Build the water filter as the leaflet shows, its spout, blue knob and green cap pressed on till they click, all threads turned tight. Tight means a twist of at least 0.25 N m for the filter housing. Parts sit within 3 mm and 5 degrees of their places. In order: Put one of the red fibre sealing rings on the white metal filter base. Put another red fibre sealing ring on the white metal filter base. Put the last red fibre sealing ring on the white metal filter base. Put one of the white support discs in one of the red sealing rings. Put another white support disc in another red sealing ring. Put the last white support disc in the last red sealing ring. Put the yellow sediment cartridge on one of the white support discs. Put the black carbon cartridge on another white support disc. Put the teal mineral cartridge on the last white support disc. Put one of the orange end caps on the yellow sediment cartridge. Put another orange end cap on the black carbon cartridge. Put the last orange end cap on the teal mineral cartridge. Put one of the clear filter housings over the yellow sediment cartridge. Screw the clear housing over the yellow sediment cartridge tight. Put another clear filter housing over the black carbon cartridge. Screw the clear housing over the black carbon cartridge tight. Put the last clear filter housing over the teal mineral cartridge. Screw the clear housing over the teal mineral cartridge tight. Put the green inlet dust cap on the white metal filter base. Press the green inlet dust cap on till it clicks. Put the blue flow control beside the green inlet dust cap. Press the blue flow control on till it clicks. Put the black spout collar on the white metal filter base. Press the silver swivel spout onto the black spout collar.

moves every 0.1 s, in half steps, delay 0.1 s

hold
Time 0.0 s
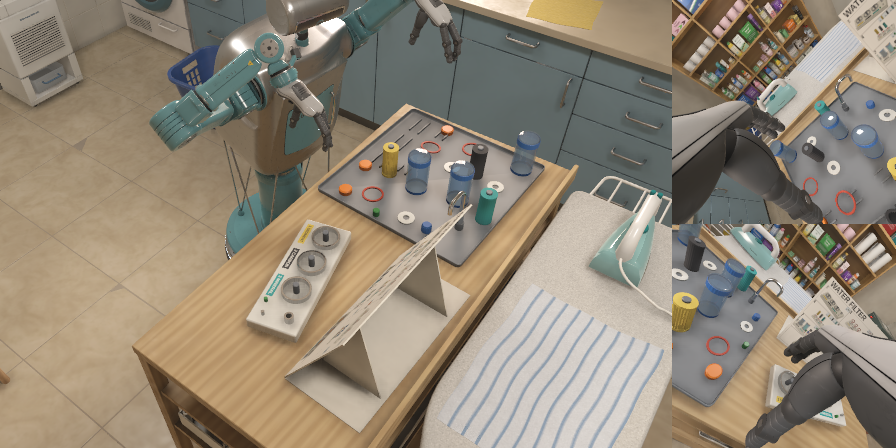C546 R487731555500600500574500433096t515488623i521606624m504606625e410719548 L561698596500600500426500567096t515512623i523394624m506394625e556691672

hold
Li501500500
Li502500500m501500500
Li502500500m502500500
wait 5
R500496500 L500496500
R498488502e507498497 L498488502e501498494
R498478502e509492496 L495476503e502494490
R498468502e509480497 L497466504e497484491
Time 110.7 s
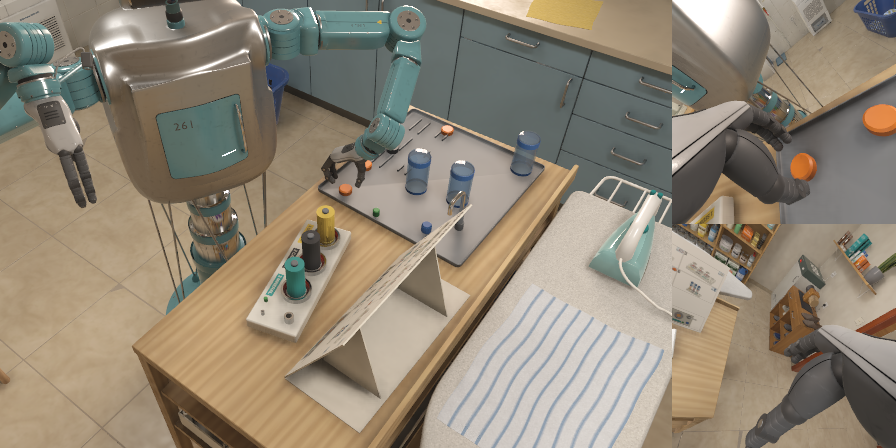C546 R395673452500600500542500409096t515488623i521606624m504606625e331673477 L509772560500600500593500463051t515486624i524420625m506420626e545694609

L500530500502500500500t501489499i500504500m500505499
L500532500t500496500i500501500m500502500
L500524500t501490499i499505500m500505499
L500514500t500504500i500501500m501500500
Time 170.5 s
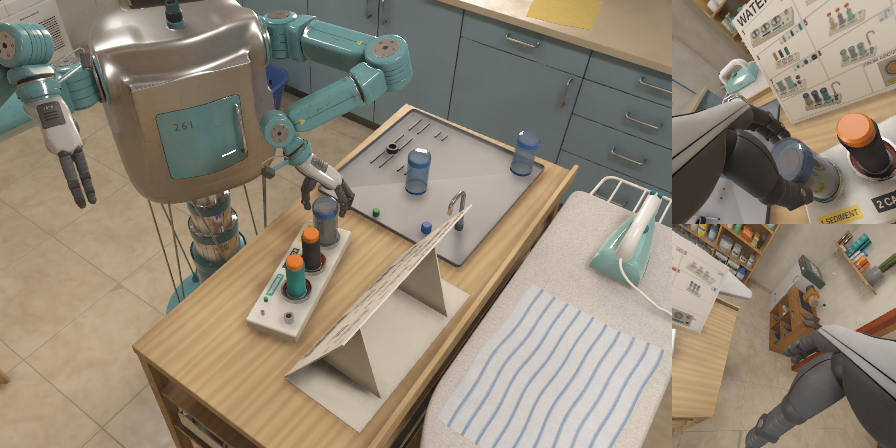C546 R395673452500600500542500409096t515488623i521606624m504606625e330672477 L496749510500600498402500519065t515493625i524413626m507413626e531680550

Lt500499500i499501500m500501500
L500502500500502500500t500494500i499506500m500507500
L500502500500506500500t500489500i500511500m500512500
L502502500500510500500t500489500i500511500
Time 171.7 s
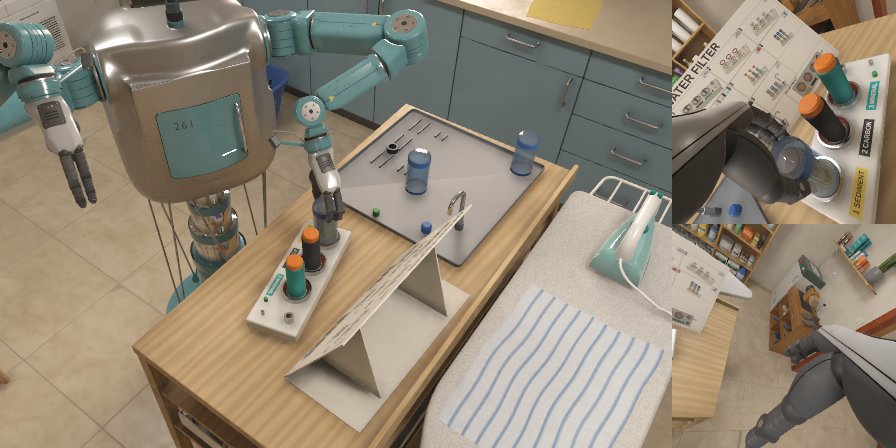C546 R396673452500600500542500409096t515488623i521606624m504606625e330672477 L496749510499600500460500592050t516486624i524421625m506421625e542678573

L500500500500600502500
L500500500500590502500e503474541
L502498500500574502500
L502498500500562500500
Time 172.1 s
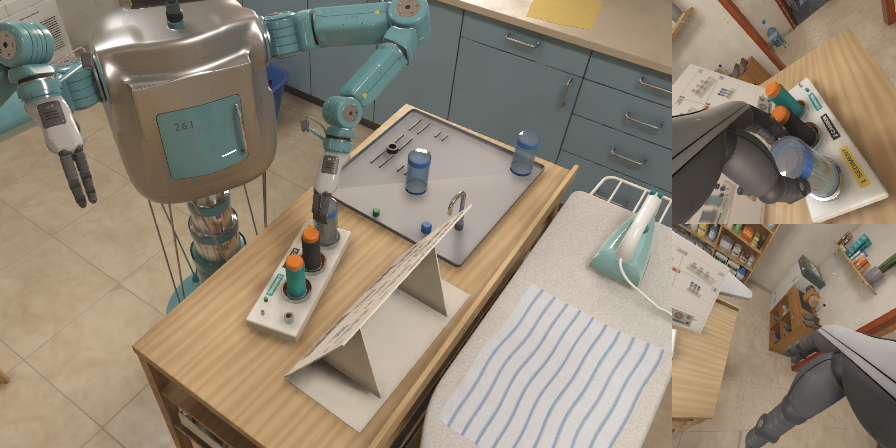C546 R396673452500600500542500409096t515488623i521606624m504606625e330672477 L496749511499600501527499596050t516486624i524421625m506421625e545675587

L502498498500558500500e497496491
L502498498500560500500t499476495e505528495
Re505504497 L502498498500562500500e508548491
L502498498500566500500e503548482
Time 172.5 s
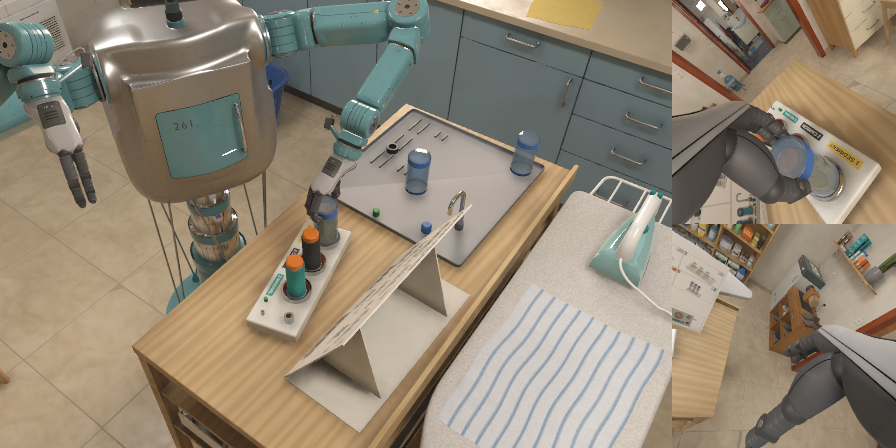C546 R395673452500600500542500409096t515488623i521606624m504606625e330672477 L496749510499600501565500576050t517486624i524421625m506421625e545675586

L500498498500578500500
L500498498500594500500
L500498498502602500500
L500498498502606500500e475510414
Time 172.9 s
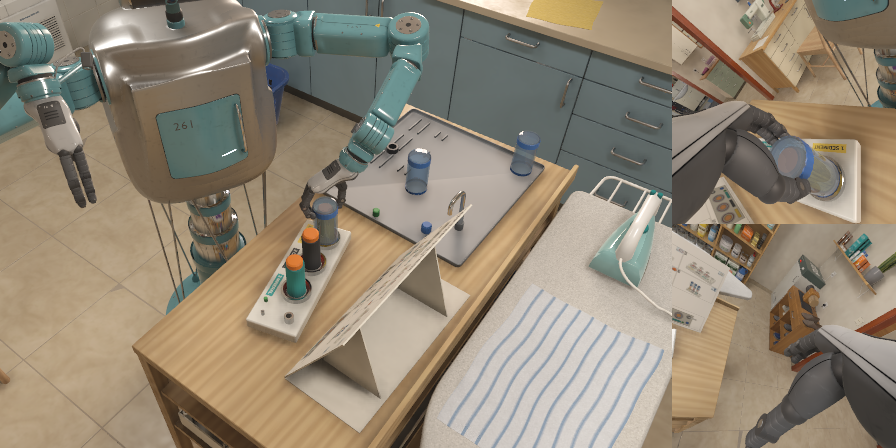C546 R395673452500600500542500409096t515488623i521606624m504606625e331673477 L496749510500600501596500526050t516486624i524420625m506421625e544683579

L500496498500606500500
L500496498500606500500e461502412
L500496498502606500500
L500496498502606498500t498476495e451492420
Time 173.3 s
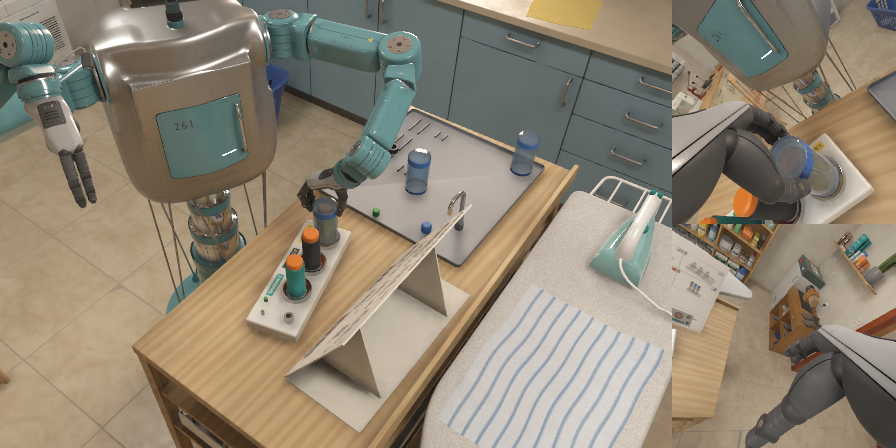C546 R396673452500600500542500409096t515488623i521606624m504606625e331673477 L496749510500600501588500453050t516486624i524420625m506421625e538685562

L500496498500590498500
L500496498500568498500e469484460
L500496498500554498500
L500496498500550498500
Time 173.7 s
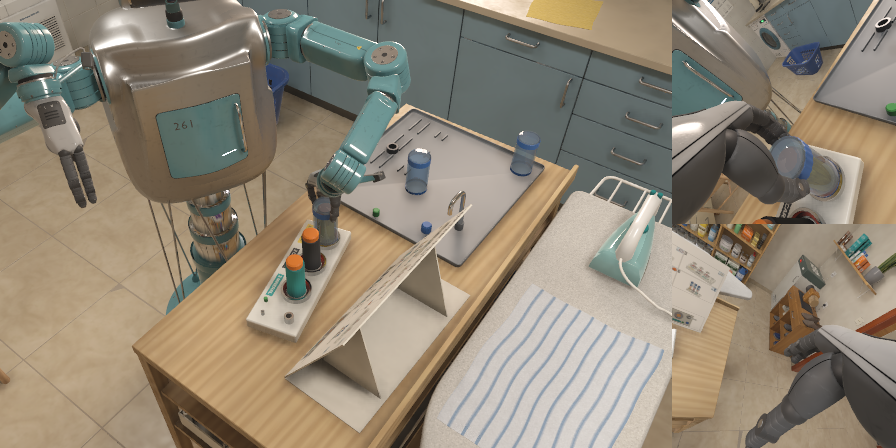C546 R396673452500600500542500409096t515488623i521606624m504606625e331673477 L496749510501600501547500412050t515486624i524420625m506420625e530684549

L500496498500548498500
L500496500500548498500
L500496500500548498500
L500496498500548500500e484488485
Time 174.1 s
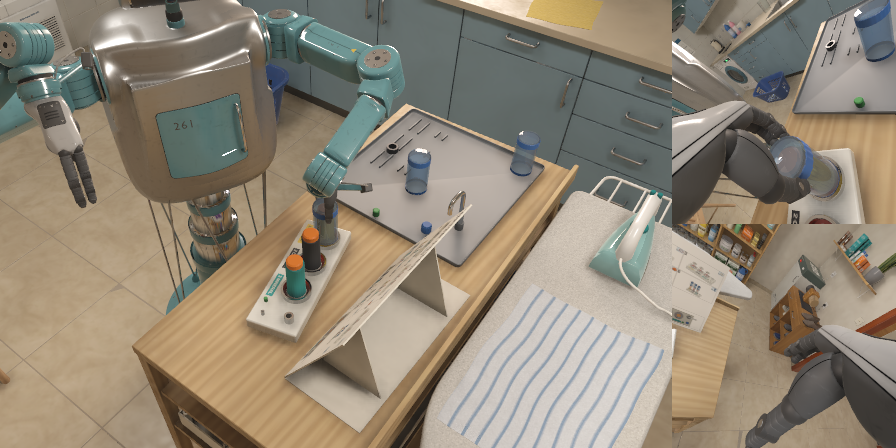C546 R395673452500600500542500409096t515488623i521606624m504606625e331673477 L496749510501600500515500401050t517486624i523420625m506421625e527683545

L500496498500540500500
L502500500500484498500t493476495
Lt490477495
L502500500500486500500
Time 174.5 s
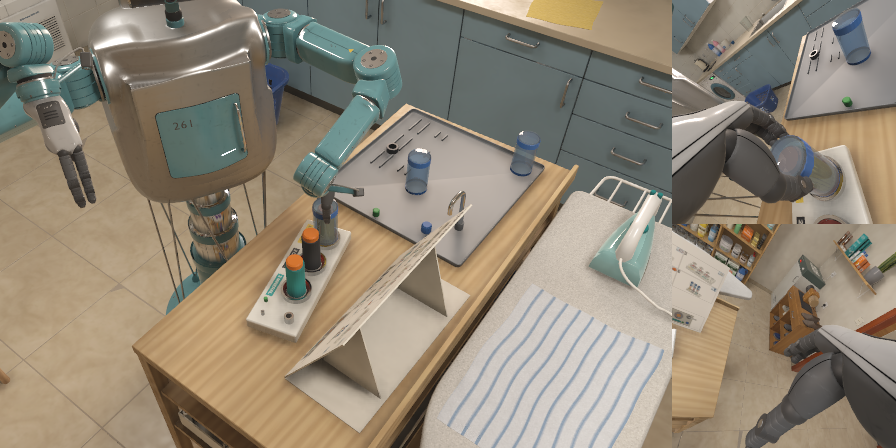C546 R395673452500600500542500409096t515488623i521606624m504606625e331673477 L496750510501600500510500400050t517486624i524420625m505421625e525682543

hold
hold
L498500500500514500500t496474495m501514497
L498500500500524500500i499514498
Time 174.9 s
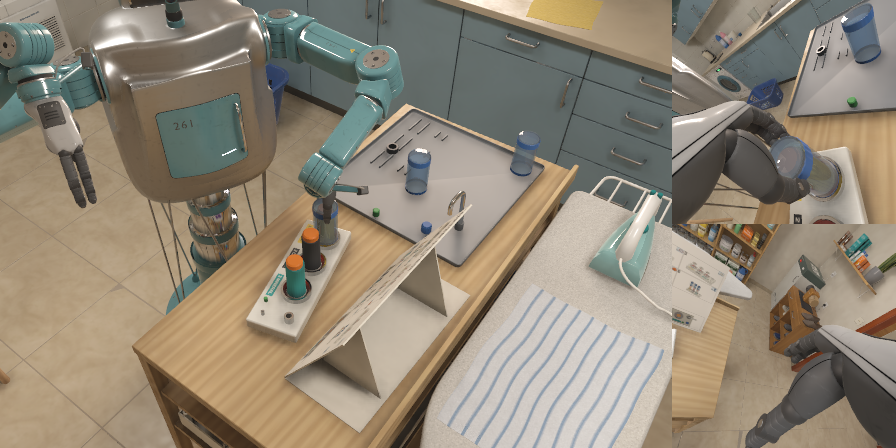C546 R396673452500600500542500409096t515488623i521606624m504606625e331673477 L496750510501600500510500401050t515486624i524421625m506421625e526683544

L498500500500530500500
L498500500500528500500t493474494
L500500500500520500500t490474494
hold
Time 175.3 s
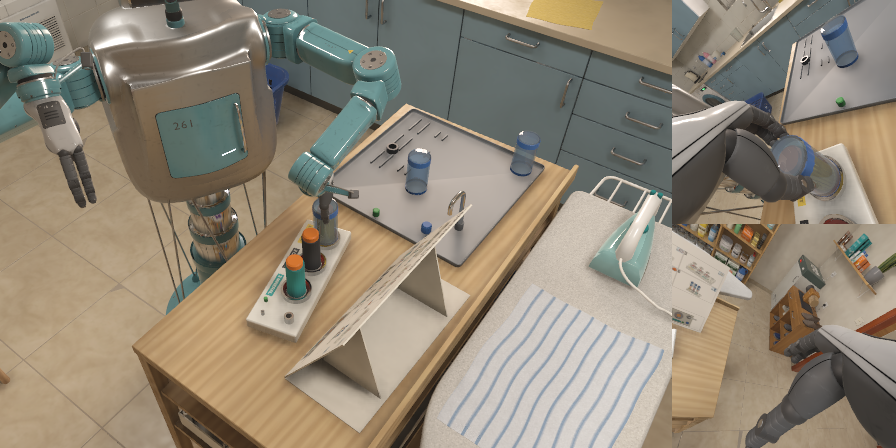C546 R395673452500600500542500409096t515488623i521606624m504606625e331673477 L496750511501600500493500400049t521486624i524420625m505422625e525683543

Lt487473494
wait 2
Lt492487498i500507500m501507499
L502498498t501500500i500501500m500501500
Lt500501500i500499500m500499500
L500496500t500502500i500499500m500498500
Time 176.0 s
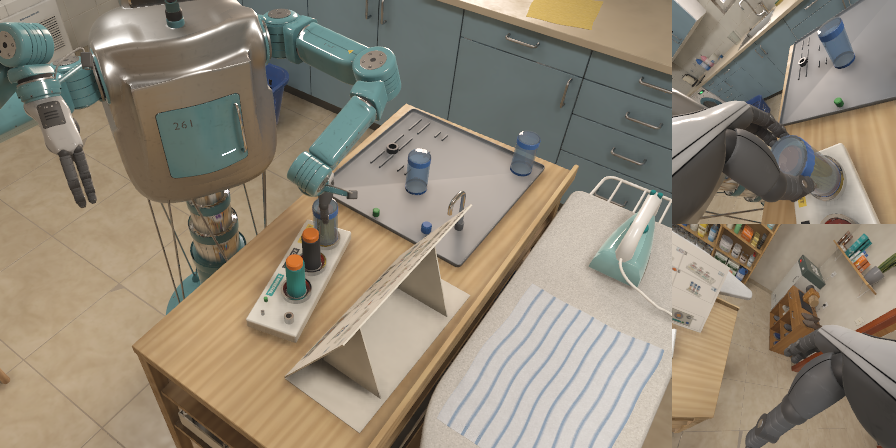C546 R395673452500600500542500409096t515488623i521606624m504606625e331673477 L496749510501600500492500400052t522487625i524419625m504421626e524683542

L500484500t499502500i500498500m501498500
L504468501500498500500t499502500i500497500m500498500
L524460513500474500500t497507500i500493500m501493500
L550462527500448500500t496506500i500495500e543482553
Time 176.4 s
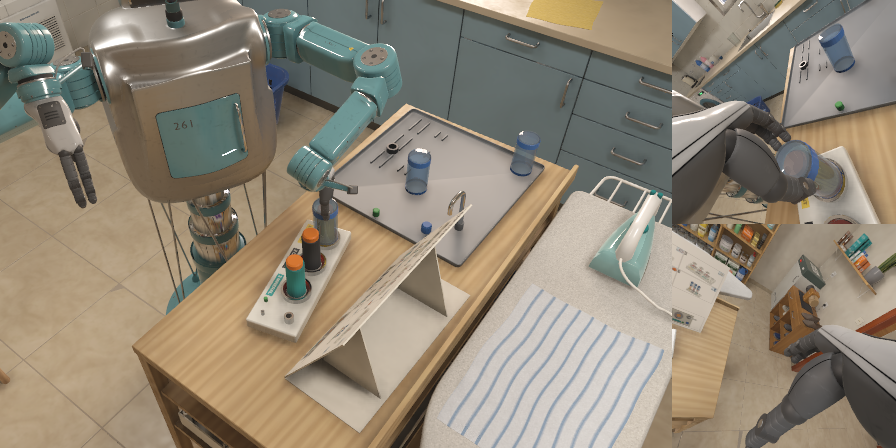C546 R395673452500600500542500409096t515488623i521606624m504606625e331673477 L496745511501600500493500400057t521489625i524416625m504418626e525681543

L576476540498424500500t496504500i500498500m502495500e562488584
L593492549500408500500t497501500m501499500e567500604
L598500552500400500500t498500500e561510611
L598500552500400500500e552512619
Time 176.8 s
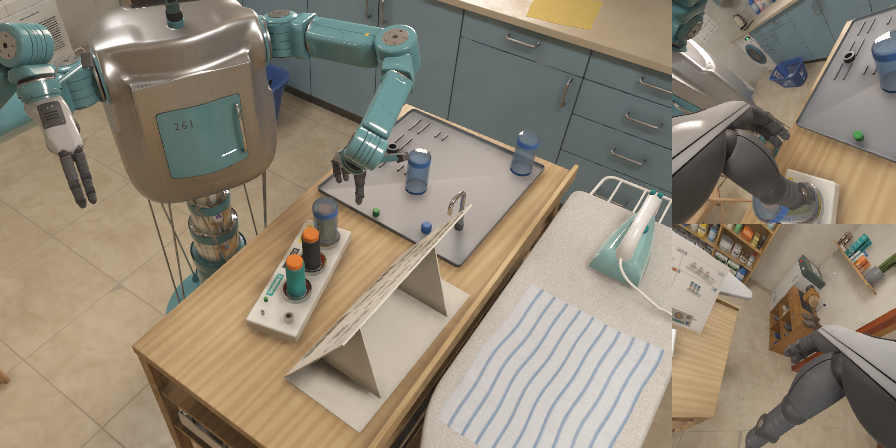C546 R396673452500600500542500409096t515488623i521606624m504606625e331673477 L513741519501600500549499413067t517494625i524413625m506412626e536679559

L599500550498400500500e539508619
L599500550500400500500
L598500552500400500500
L600502555500400500500t499500500
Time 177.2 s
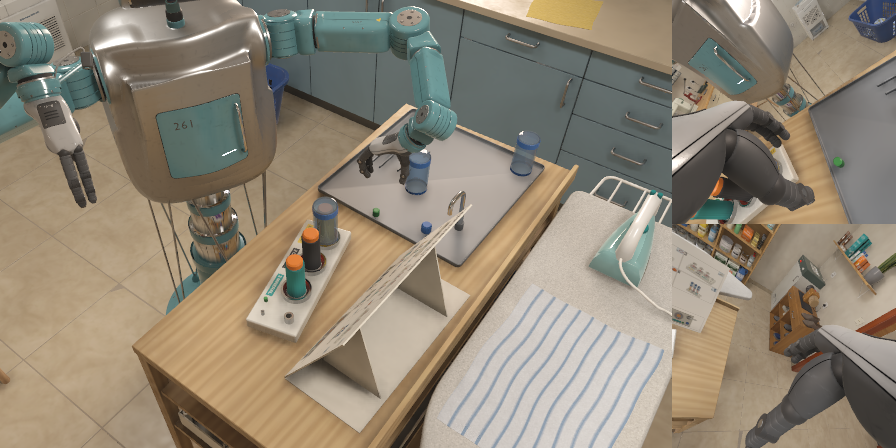C546 R396673452500600500542500409096t515488623i521606624m504606625e331673477 L534741530501600500595499469066t516494625i524413625m506413626e545681584

L600500553498400500500
L598500552498400500500
L598500552500400500500
L599500550500400500500
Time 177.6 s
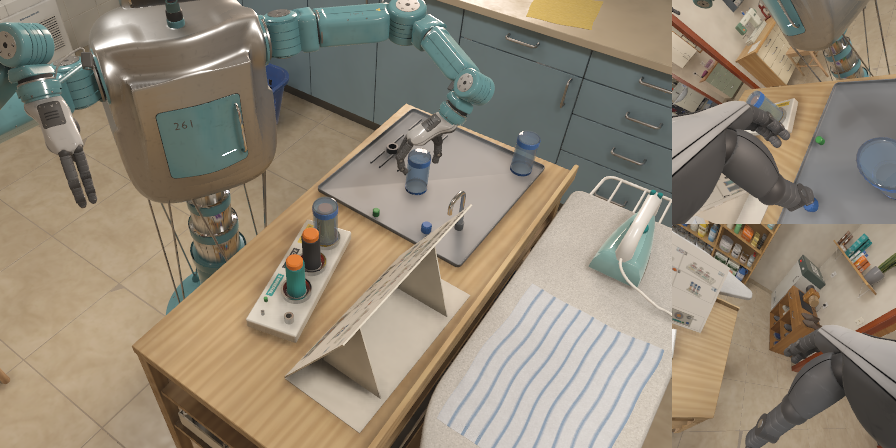C546 R396673452500600500542500409096t515488623i521606624m504606625e331673477 L554741541500600500591500541066t515494625i524413625m506413626e545685607

L599500550500402500500
L598500552500402500500
L598500552500400498500
L598500552500400498500e474516552
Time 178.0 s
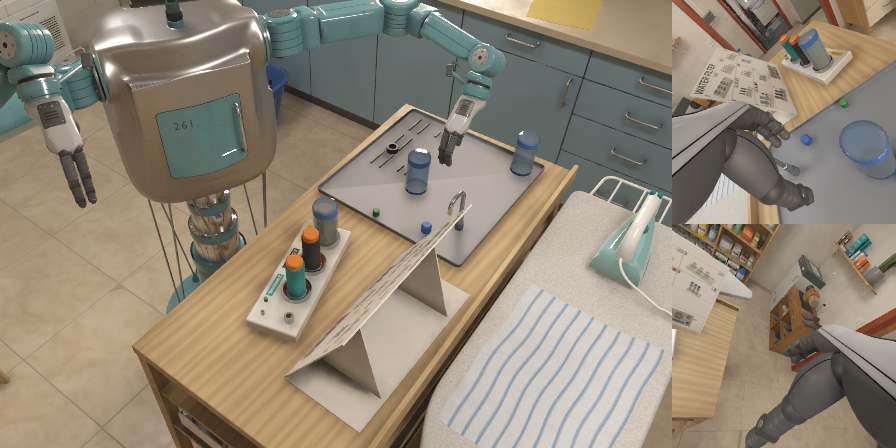C546 R396673452500600500542500409096t515488623i521606624m504606625e331673477 L575741552499600500541500591066t515494625i524413625m506413626e541688622

L598500552500400498500e476518540
L599500550500400500500
L599498548498400500500
L599500550500400498500
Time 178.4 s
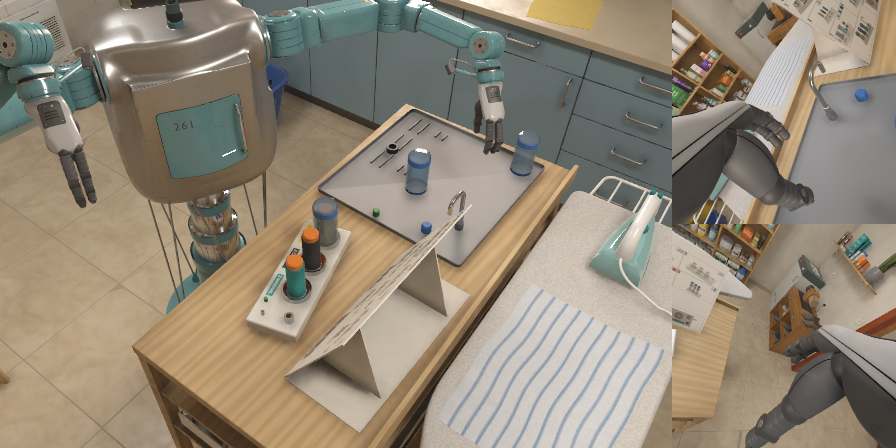C546 R396673452500600500542500409096t515488623i521606624m504606625e331673477 L596741564499600500469500595066t515494625i524413625m506413626e537691632

L599500550500400498500
L599502548502400498500
L597506548502400498500
L591514545502402498500
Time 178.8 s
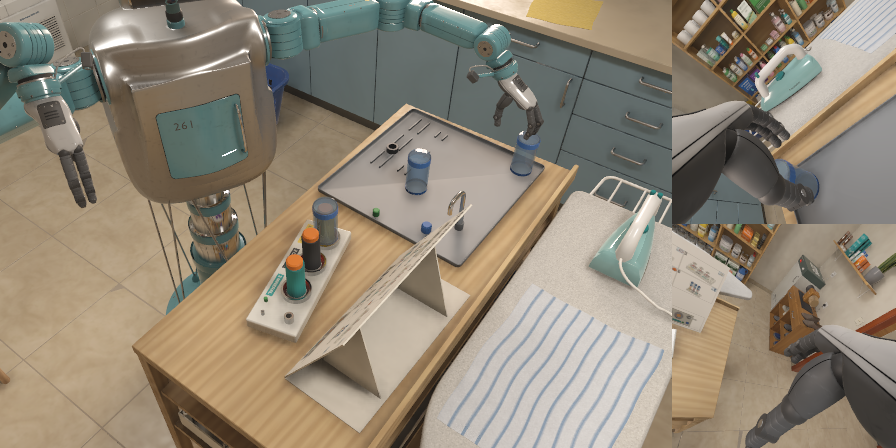C546 R395673452500600500542500409096t515488623i521606624m504606625e331673477 L617741575499600499414499550066t515494625i524413625m506413626e538690630

L567528533500422498500
L540538515502446498500
L517530505502472498500
hold
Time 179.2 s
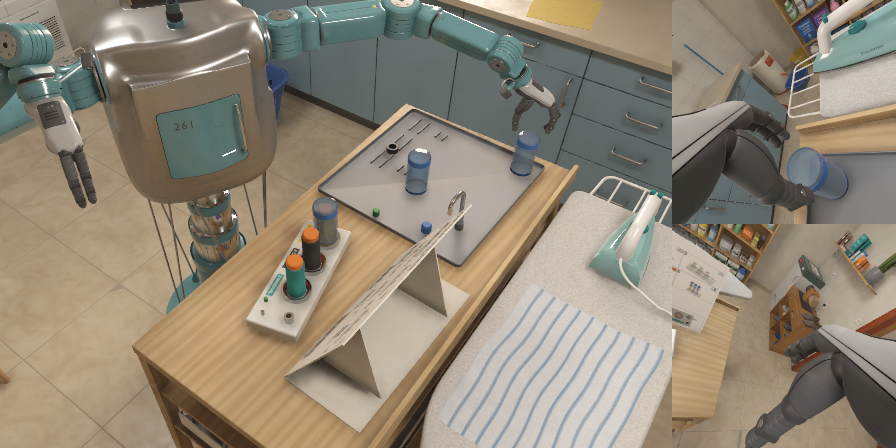C546 R396673452500600500542500409096t515488623i521606624m504606625e331673477 L629747581499600499400499502066t515494625i524413625m506413626e542689620

hold
hold
hold
hold
L498502498
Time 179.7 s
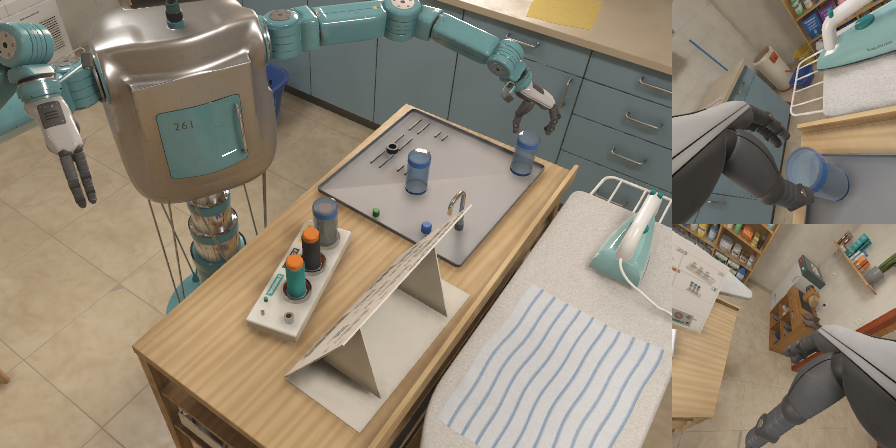C546 R396673452500600500542500409096t515488623i521606624m504606625e331673477 L630747581500600500400500501066t515494625i524413625m506413626e543689618

hold
hold
hold
L500512500500498500500
L500524502502494500500
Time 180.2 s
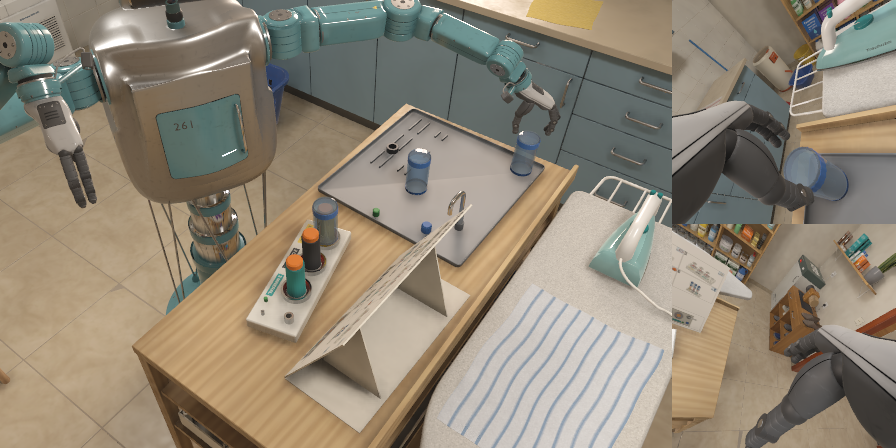C546 R396673452500600500542500409096t515488623i521606624m504606625e331673477 L629748581500600500400500501066t515494625i524413625m506413626e543689618

L500532502
L500530500
L500524500
L500518500
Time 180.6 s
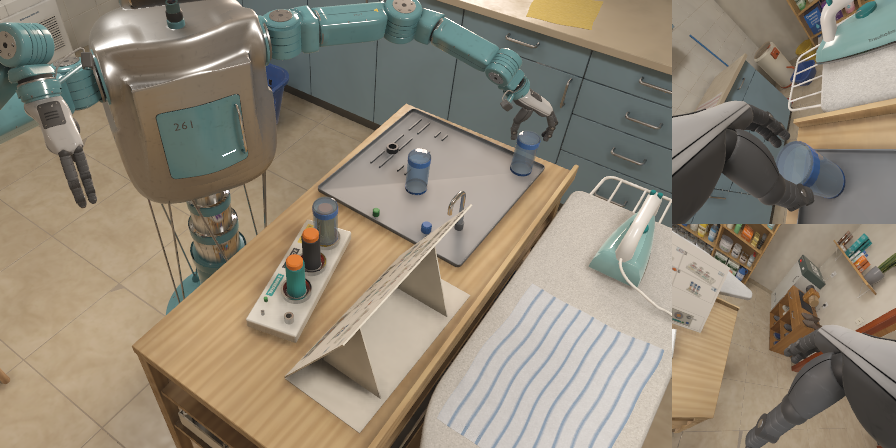C546 R396673452500600500542500409096t515488623i521606624m504606625e331673477 L629753581500600501400500498066t515494625i524413625m506413626e543690617

hold
L500502500
hold
hold
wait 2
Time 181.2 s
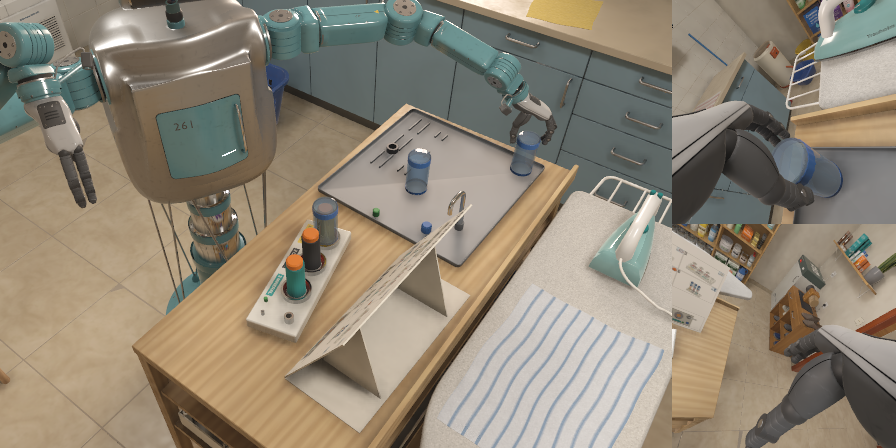C546 R396673452500600500542500409096t515488623i521606624m504606625e331673477 L629756581500600500400500498066t515494625i524413625m506413626e543690616

L500500502
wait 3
Lt500495500i500505500m500506500
Lt500490500i500511500m500511500
Lt500489500i500512500m500512500
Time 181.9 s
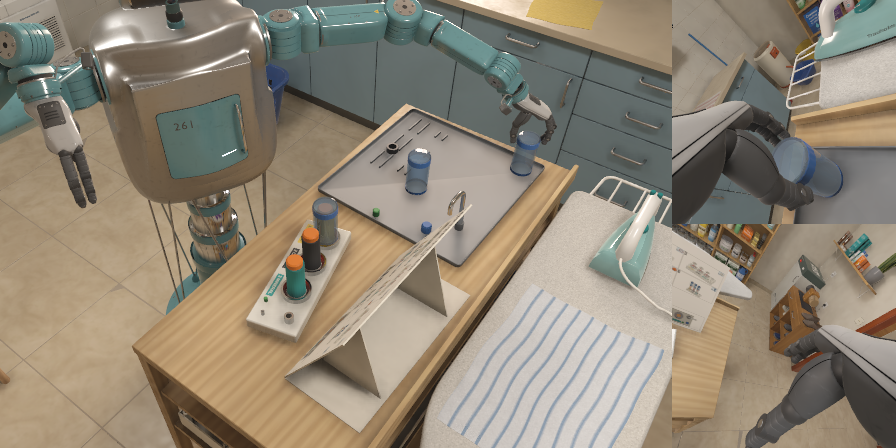C546 R396673452500600500542500409096t515488623i521606624m504606625e331673477 L629756581500600500400500498061t515492625i524416625m506416626e543690616

Lt500491500i500505500m500506500
Lt500496500i500501500m500502499
Lt501487498i499505499m500505498
Lt502478496i499510498m500510496
Lt502476496i499511498m500511497
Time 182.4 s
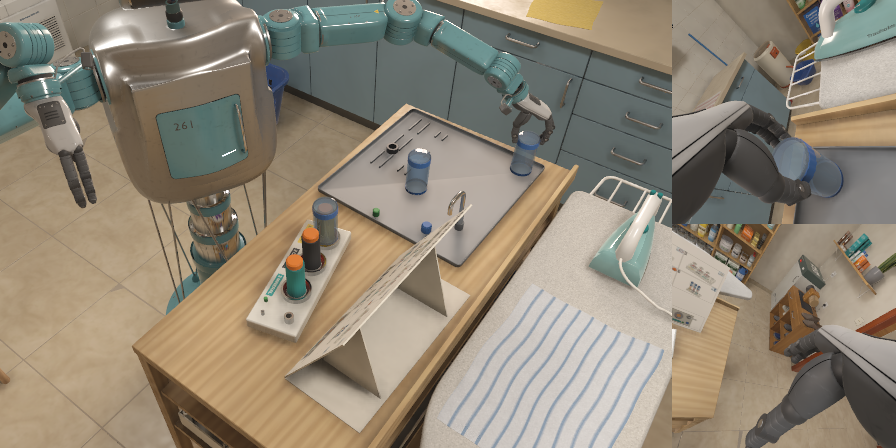C546 R396673452500600500542500409096t515488623i521606624m504606625e331673477 L629756581500600500400500498052t515488625i524421625m506421626e543690616

L498492498t501475496i499514498m500513497
L493478495500502500500
L473470483498504500500
L443468465498508500500
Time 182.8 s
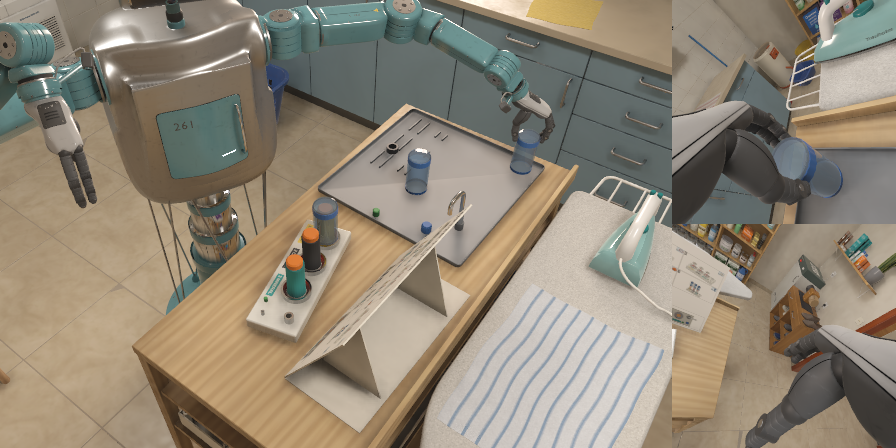C546 R396673452500600500542500409096t515488623i521606624m504606625e331673477 L628753580500600500400500499050t515487624i524422625m506422625e543690617

L421468451500512500500
L411468443500514500500
L406470438500514502500
L404472438500512502500
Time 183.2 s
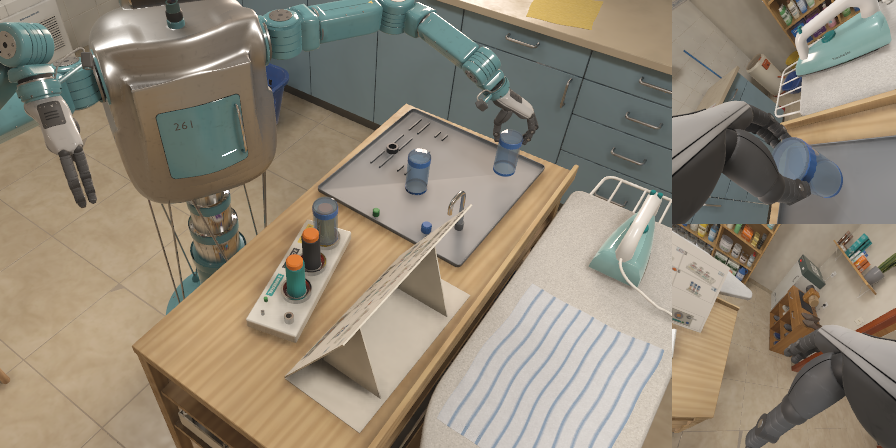C546 R396673452500600500542500409096t515488623i521606624m504606625e331673477 L612746570501600500400501507050t515487624i524422625m506422625e540689626

L406472438500512502500
L405472440500514502500
L403472440500514502500
L403472440500514502500
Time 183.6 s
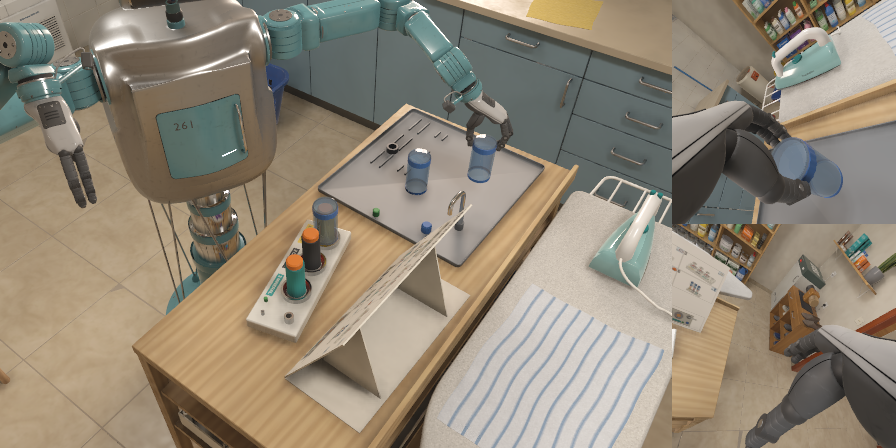C546 R396673452500600500542500409096t515488623i521606624m504606625e331673477 L592740557500600500401501517050t515487624i524422625m506422625e538688629

L406472438502514502500
L406470438502514502500
L406470438500514500500
L405472440500512500500
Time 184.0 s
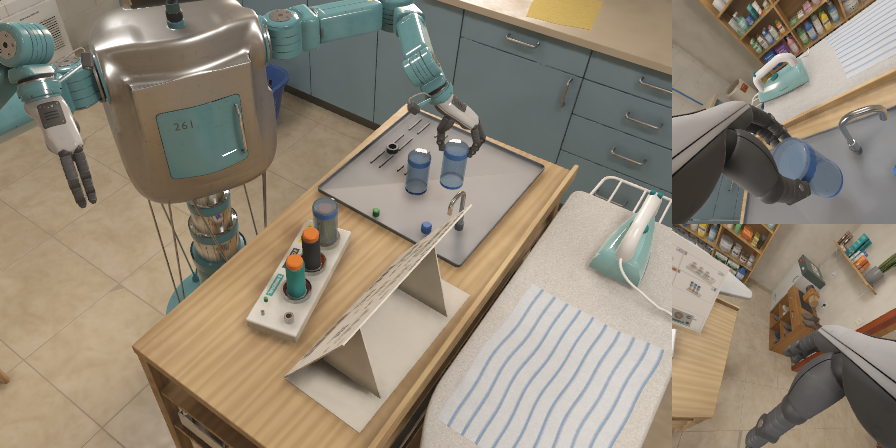C546 R396673452500600500542500409096t515488623i521606624m504606625e331673477 L572734544500600500404500527050t515487624i524422625m506422625e540688625

L405472440500512502500
L406470438500514502500e520490435
L406470438500514502500e519484428
L405470440500514500500e515480417
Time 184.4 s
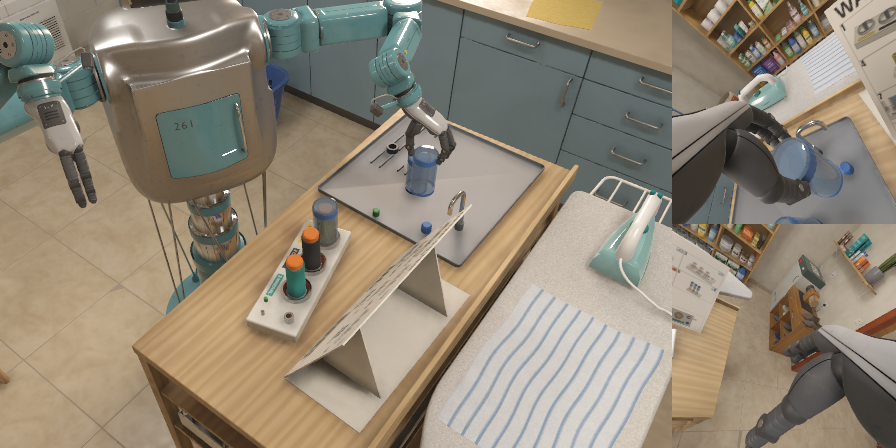C546 R396673452500600500542500409096t515488623i521606624m504606625e331673477 L552728531500600500407500536050t515487624i524422625m506422625e544687614

L407472440500514500500e510480412
L407472439500514500500
L406470438500512502500
L405470440500512502500
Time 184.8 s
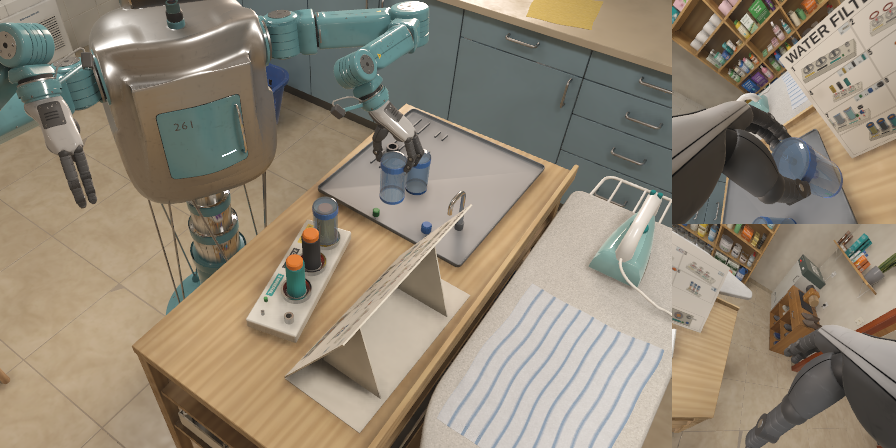C546 R396673452500600500542500409096t515488623i521606624m504606625e331673477 L532722519501600500410501545050t515487624i524422625m506422625e546683596

L405470440500514500500
Re500502500 L405472440500514500500e473458402
L405472440500514502500e462444408
L405472440500514502500e451438412
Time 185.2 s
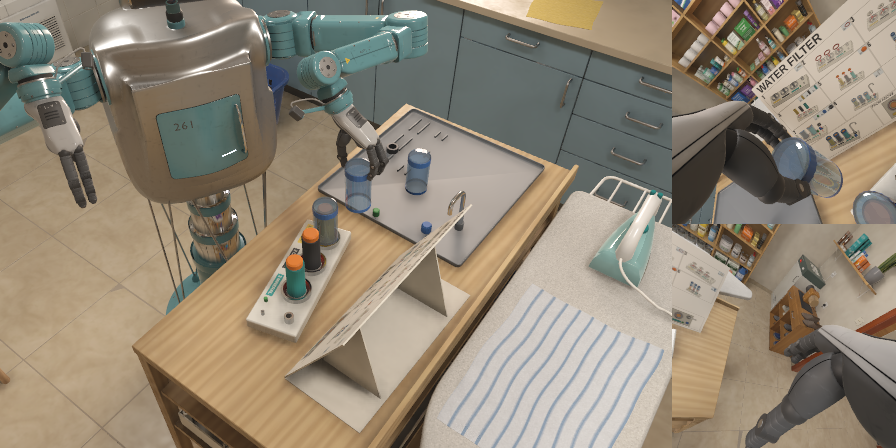C546 R396673452500600500542500409096t515488623i521606624m504606625e331673477 L512716506500600500415500553050t515487624i524422625m506422625e542677574

L405480440500514500500e448452415
L407496440500514500500e442472414
L424520450500512500500
L453542469498508502500
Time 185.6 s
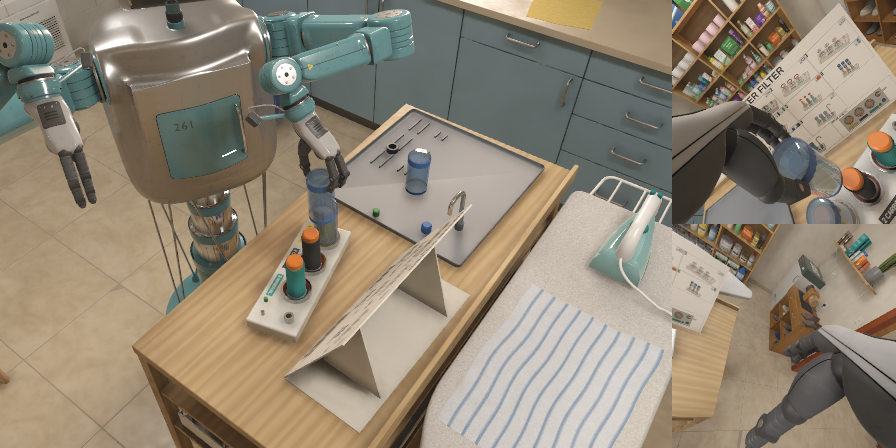C546 R395673452500600500542500409096t515488623i521606624m504606625e331673477 L492714494500600500421500561050t515487624i524422625m506422625e532667556

L480542488498506502500
L494522497
hold
hold
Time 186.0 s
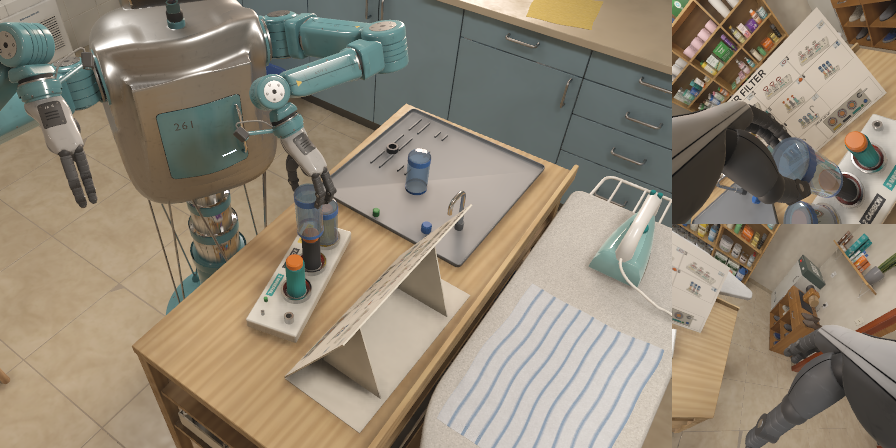C546 R396673452500600500542500409096t515488623i521606624m504606625e331673477 L488720491500600499423500564050t515487624i524422625m506422625e528670550

hold
L502504500502500500500
L504512501502500502500
L502522500502500502500
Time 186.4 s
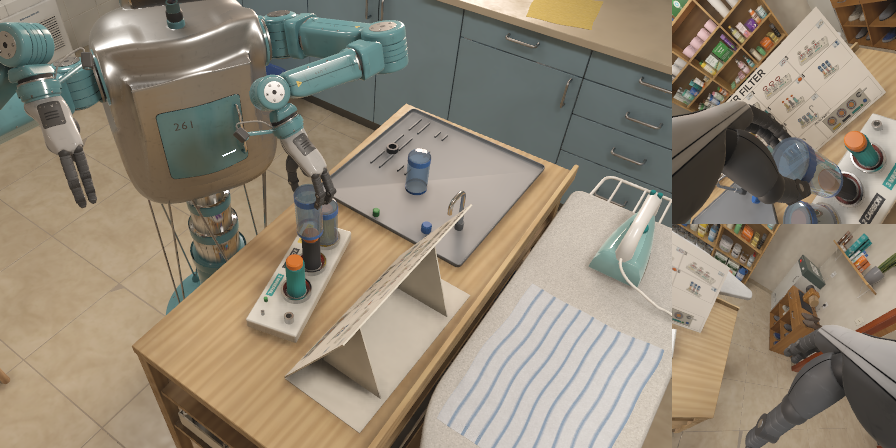C546 R396673452500600500542500409096t515488623i521606624m504606625e331673477 L488721491500600500423500564050t515487624i524422625m506422625e528670550

L502530502
L500546502
L500562500
L500570500e499532492
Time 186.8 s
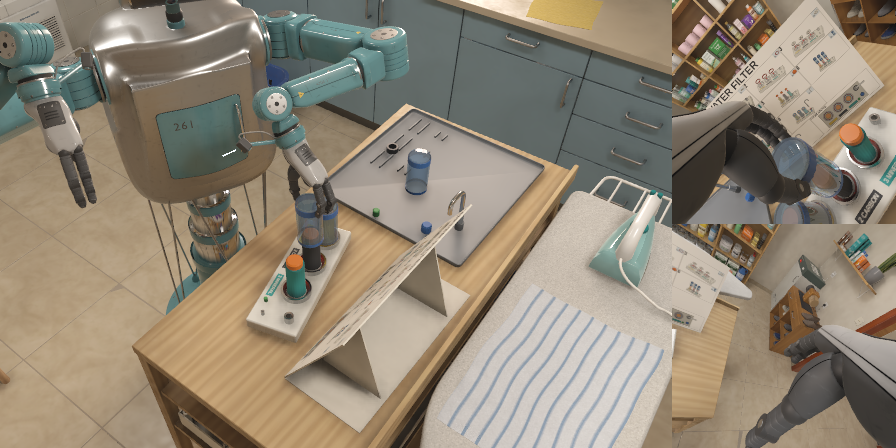C546 R395673452500600500542500409096t515488623i521606624m504606625e331673477 L488729491499600500423499564050t515487624i524422625m506422625e529674549

L500568500e497530491
L500558500e499528494
L500546500
L500530500
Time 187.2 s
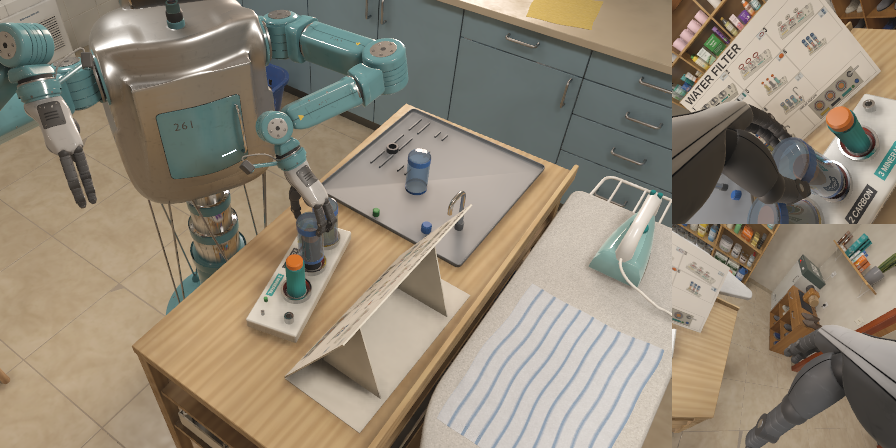C546 R395673452500600500542500409096t515488623i521606624m504606625e331673477 L488742491499600501423499564050t515487624i524422625m506422625e529681548

L500518500
L500512500
L500508500
L500504500
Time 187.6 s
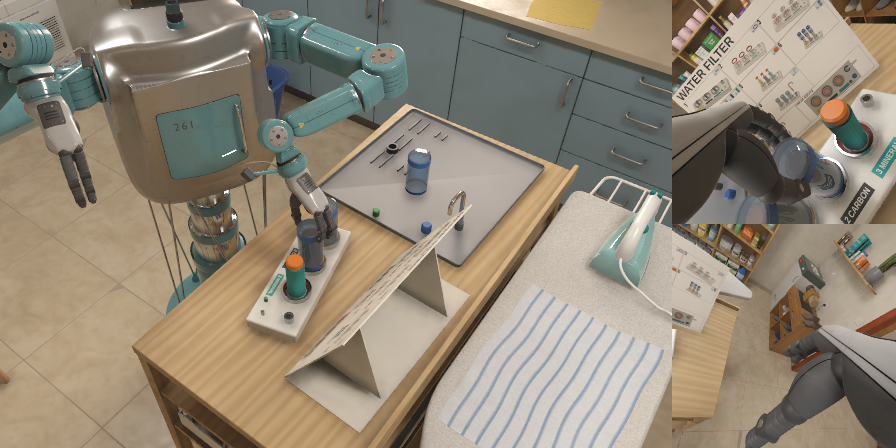C546 R395673452500600500542500409096t515488623i521606624m504606625e331673477 L488746491499600500423499564050t515487624i524422625m506422625e529683547

hold
hold
L500504500500516500500t502477496i498512499m500511498
L500504500500538500500t502478496i499511498m500510498
L500504500500568500500t502479497i499511499e535492551
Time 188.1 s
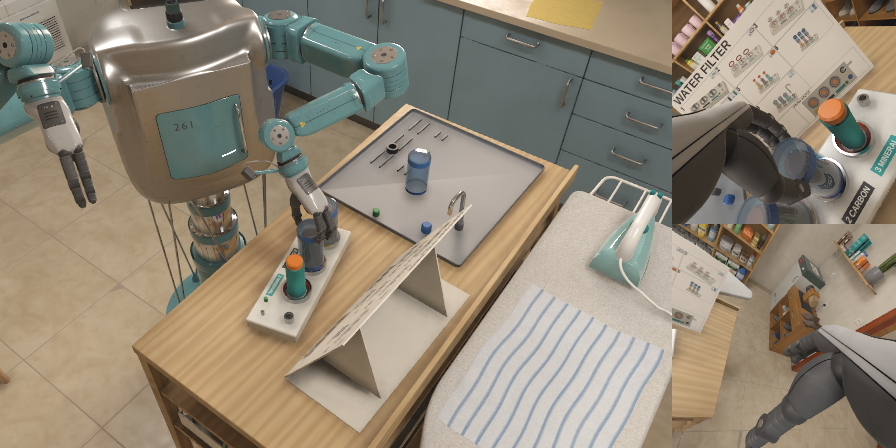C546 R395673452500600500542500409096t515488623i521606624m504606625e331673477 L488746491499600500428499569050t515487624i524422625m506422625e530684548

L500504500502592500500t501480497i499510499m500509498
L500504502502606500500
L500504502500608500500e534494569
L500504502500598502500t501481497e521480551
